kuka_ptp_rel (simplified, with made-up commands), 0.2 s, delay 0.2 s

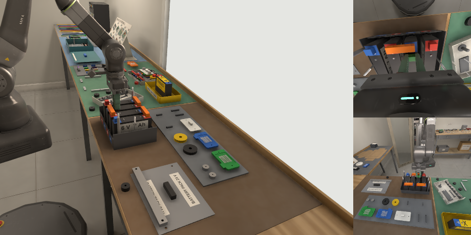R joints 15 33 105 0 42 -1, 425 -167 963, 1 0 -100, 25 97 0, 17. Torso joints 518. Base. Camera -27 -1010 1433, 60 64 -48, 75 -66 8

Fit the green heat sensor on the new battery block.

GRIP(29.3)
